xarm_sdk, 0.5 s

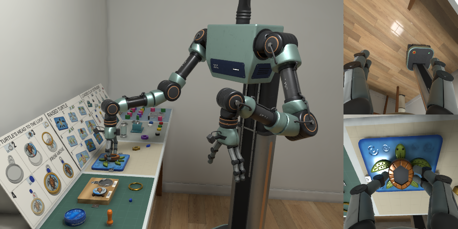R 586 -259 43, 0 0 -100, -57 -82 0, 50, tips 0 -34 145, 12 33 147, -12 34 147. L 409 344 187, 0 0 -100, 0 -100 0, 126, tips 0 75 145, 12 -74 147, -12 -74 147. Base. Camera 1060 1041 615, -51 -82 -26, -85 52 4
right.set_servo_cartesian([586.3, -259.0, 43.3, 179.9, 0.2, -34.5])
right.set_gripper_position(340)
right.move_thumb(0.0, -34.1, 145.4)
right.move_index(11.5, 33.4, 146.6)
right.move_middle(-11.5, 33.6, 146.6)
left.set_servo_cartesian([408.7, 344.4, 187.1, 179.9, 0.1, 0.0])
left.set_gripper_position(850)
left.move_thumb(0.0, 75.1, 145.4)
left.move_index(11.5, -74.1, 146.5)
left.move_middle(-11.5, -74.1, 146.5)
base.move(0.0, 0.0, 0.0)

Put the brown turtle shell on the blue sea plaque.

right.set_servo_cartesian([585.7, -259.3, 35.4, 179.9, 0.2, -34.5])
right.set_gripper_position(241)
right.move_thumb(0.0, -25.0, 143.6)
right.move_index(11.5, 25.7, 145.6)
right.move_middle(-11.5, 25.9, 145.6)
left.set_servo_cartesian([408.9, 344.5, 186.9, 179.9, 0.2, 0.0])
